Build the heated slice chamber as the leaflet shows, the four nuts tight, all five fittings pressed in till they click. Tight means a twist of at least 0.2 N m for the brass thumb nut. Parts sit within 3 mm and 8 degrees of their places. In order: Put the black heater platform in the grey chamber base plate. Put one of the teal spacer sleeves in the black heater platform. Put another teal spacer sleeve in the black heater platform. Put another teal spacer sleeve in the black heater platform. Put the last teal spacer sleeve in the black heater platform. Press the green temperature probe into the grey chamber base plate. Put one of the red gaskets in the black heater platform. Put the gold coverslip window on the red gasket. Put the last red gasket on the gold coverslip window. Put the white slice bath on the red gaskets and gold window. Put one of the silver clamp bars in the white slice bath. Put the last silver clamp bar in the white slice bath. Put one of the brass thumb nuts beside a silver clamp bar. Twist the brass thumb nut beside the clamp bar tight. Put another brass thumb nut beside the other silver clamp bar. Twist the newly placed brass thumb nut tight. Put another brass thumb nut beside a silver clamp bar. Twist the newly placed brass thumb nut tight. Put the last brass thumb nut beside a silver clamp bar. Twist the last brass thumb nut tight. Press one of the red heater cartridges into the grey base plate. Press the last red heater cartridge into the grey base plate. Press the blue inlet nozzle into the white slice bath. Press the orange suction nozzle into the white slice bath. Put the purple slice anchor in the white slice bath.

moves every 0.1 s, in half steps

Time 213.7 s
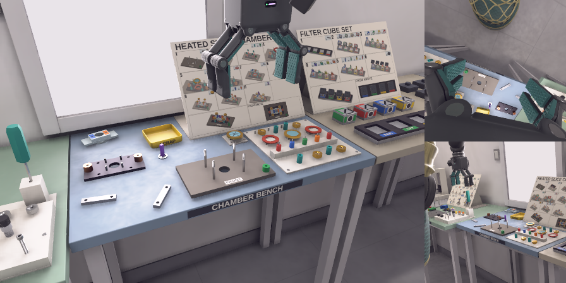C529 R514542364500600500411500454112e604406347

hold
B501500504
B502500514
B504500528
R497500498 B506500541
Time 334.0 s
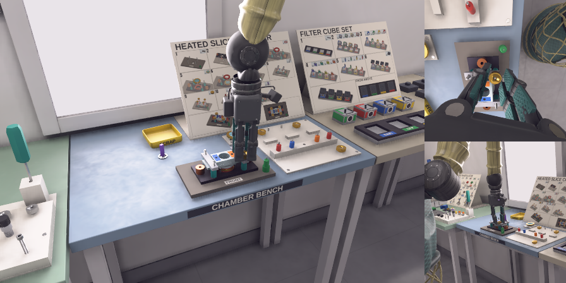C529 R515596408500600500516500401029e558425403

R500500500500380500500
R500500500500382500500
R501500498500382500500
R500500500500380500500
R500500500500380500500
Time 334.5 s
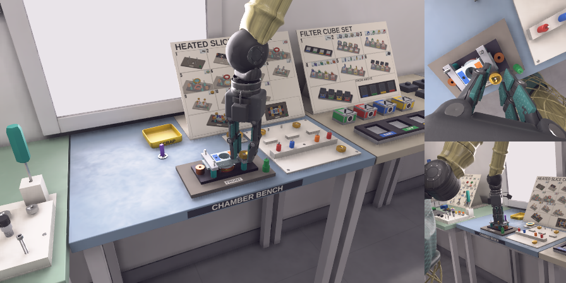C529 R515596408500600500596500472029e574434422

R500500500500386500500
R500500497500392500471e548542553
R500500497500428500500
R500500500500472500500
hold
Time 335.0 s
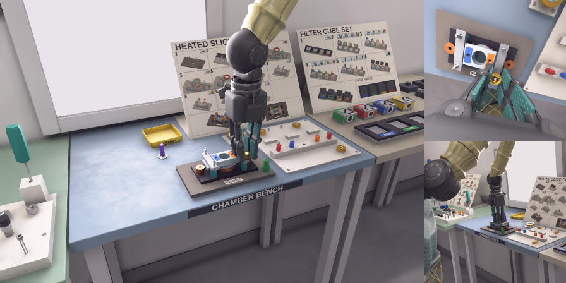C529 R515596408500600500593500536020e583442433

R498498499500504500500
R498498499500538500500
R498498499500582500500e469470465
R498498499500606500500
R498498499502612501500e449458442
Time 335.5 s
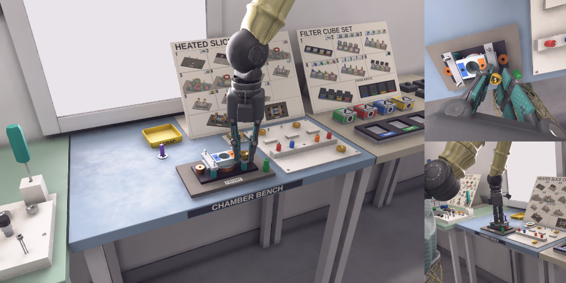C529 R515596408500600499597500476020e578437427

R498498499501612498500
R498498499501612498500
R498498499501612498500
R498498499501612498500
R498498499501610498500
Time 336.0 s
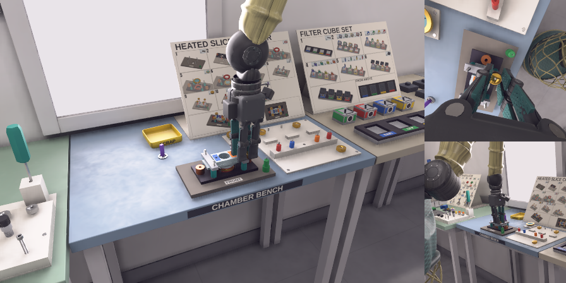C529 R515596408500600499528499404020e563428410

R498498499503610500500
R498498499503612500500
R498498499500612500500
R498498499500610500500
R498496499500610500500
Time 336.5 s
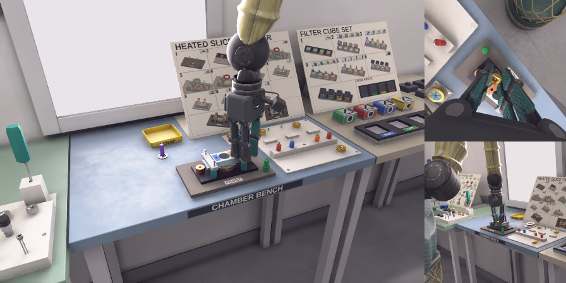C529 R515596408500600499432499427020e551424395

R498496499500612500500
R497496498500612500500e471496462
R497496498500610500500
R497496498500610500500
R497496498498610499500
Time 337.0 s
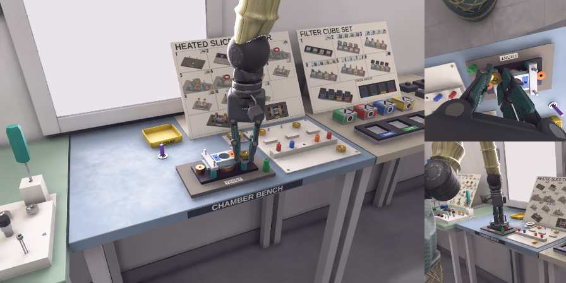C529 R515597408499600500403499522020e543423385

R497496498498610499500
R497496498500612500500
R497496498500612500500e469502458
R496496499500610500500
R496496499500606500510
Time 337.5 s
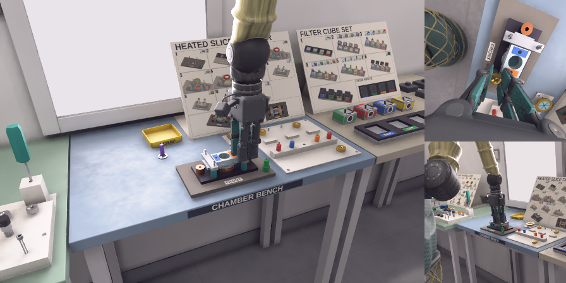C529 R516597408500600500470500595020e534424374

R496496499500574500509
R496496499500530500500
hold
hold
R501500498
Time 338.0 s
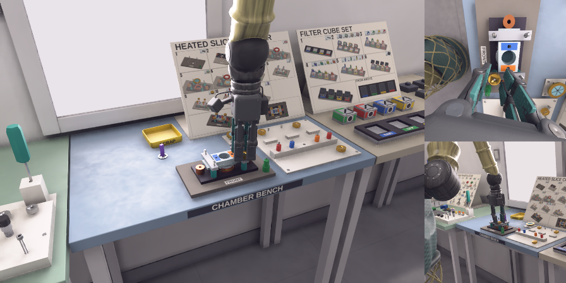C529 R515596408500600500492500600029e531425369

hold
hold
hold
R500500500500454500500
R501500498500408500500
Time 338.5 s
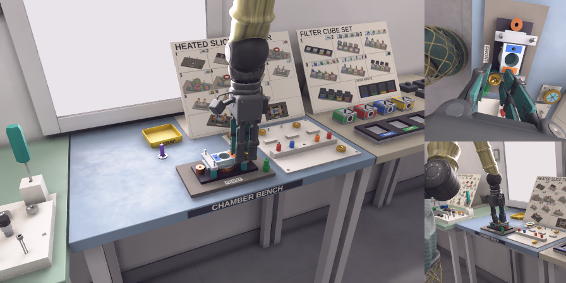C529 R515596408500600500470500595029e532425371

R500500500500390500500
R500500500500388500500
R500498500500388500500
R501498498500390500500
R501500498500390500500
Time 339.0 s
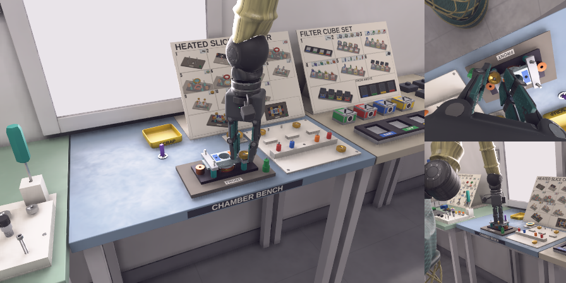C529 R515596408500600500405500531029e541423382

R500500500500390500500e533500539
R500500500500390500500
R500500500502390501500
R501500498502388501500
R501498498501388498500
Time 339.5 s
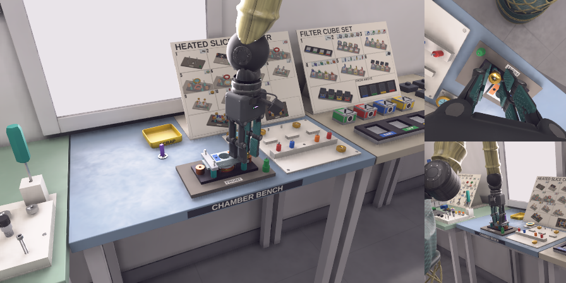C529 R515596408500600500433500426029e549424392

R500498500501390498500e537506547
R500500500500390500500
R500502500500390500500
R500500500500390500500
R500498500500390500500
